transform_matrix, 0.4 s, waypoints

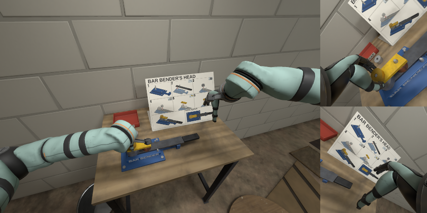R 526 -202 243, 0 0 -100, 100 0 0, 81, tips 13 -10 103, 18 89 104, 3 90 105. L 480 120 95, 0 0 -100, -97 -25 0, 39, tips 14 -15 105, 18 -67 106, 3 -66 106. Base. Camera 160 -3 548, 79 -1 -61, -1 -100 0
right matrix: 0.001 1.000 -0.002 0.526 1.000 -0.001 0.002 -0.202 0.002 -0.002 -1.000 0.243; gripper: 0.081; thumb: 0.013 -0.010 0.103; index: 0.018 0.089 0.104; middle: 0.003 0.090 0.105
left matrix: 0.246 -0.969 0.000 0.480 -0.969 -0.246 -0.001 0.120 0.001 0.000 -1.000 0.095; gripper: 0.039; thumb: 0.014 -0.015 0.105; index: 0.018 -0.067 0.106; middle: 0.003 -0.066 0.106
base: 0.000 0.000 0.000

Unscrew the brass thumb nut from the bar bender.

right matrix: 0.001 1.000 -0.003 0.526 1.000 -0.001 0.000 -0.200 0.000 -0.003 -1.000 0.244
left matrix: -0.543 -0.840 -0.005 0.479 -0.840 0.543 0.001 0.121 0.002 0.005 -1.000 0.095; gripper: 0.048; thumb: 0.014 -0.010 0.105; index: 0.018 -0.071 0.106; middle: 0.003 -0.071 0.106
base: 0.000 0.000 -0.001
